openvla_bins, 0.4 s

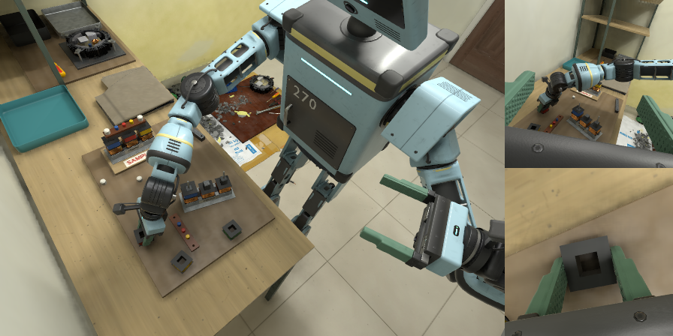R -328 201 875, -41 66 63, -46 -74 48, 46. L 211 64 480, -86 -42 28, 51 -66 55, 110. Base. Camera 1709, 10 -58 -81

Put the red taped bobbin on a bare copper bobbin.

130 123 122 128 128 128 80 128 128 128 128 128 128 255 128 128 128
